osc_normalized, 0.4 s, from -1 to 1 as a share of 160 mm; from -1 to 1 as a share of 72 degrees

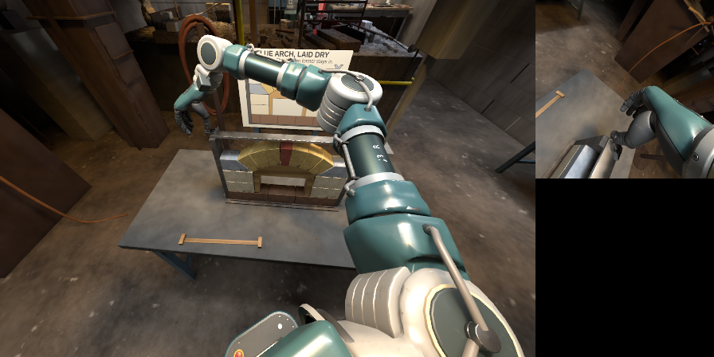R 657 -78 362, 0 0 -100, 47 88 0, 42, tips 19 16 125, 21 72 126, 4 72 125, -13 72 122, -27 75 110. Base. Camera 123 -41 681, 58 -32 -75, -48 -88 0

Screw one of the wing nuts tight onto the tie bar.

[0.063, -0.117, -0.001, -0.001, -0.003, 0.110, 0.33, -0.017, 0.023, -0.007, 0.000, 0.000, 0.000, 0.000, 0.000, 0.000, 0.000, 0.000, 0.000, 0.000, 0.000, 0.000, 0.000, 0.001, 0.001]
